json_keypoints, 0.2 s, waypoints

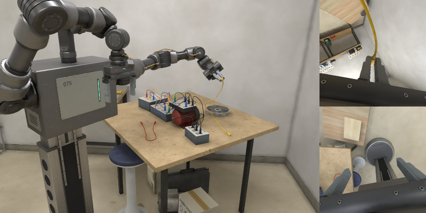R 312 54 422, 0 0 -100, 0 -100 0, 110. L 348 762 369, 85 -45 -28, 52 56 65, 10. Base. Camera 1045 -537 709, -63 70 -34, 74 67 0
{"right": {"points": [312.2, 54.3, 541.8, 312.2, 119.3, 421.8, 312.3, -10.7, 421.8]}, "left": {"points": [246.6, 815.8, 402.7, 355.8, 770.0, 378.4, 340.3, 753.1, 358.9]}, "base": [0.0, 0.0, 0.000]}

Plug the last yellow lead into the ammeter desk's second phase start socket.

{"right": {"points": [312.0, 54.2, 541.9, 312.0, 119.3, 421.9, 312.1, -10.7, 421.9]}, "left": {"points": [246.3, 806.4, 443.7, 354.2, 757.3, 422.6, 345.0, 748.0, 406.9]}, "base": [0.1, 0.0, 0.000]}
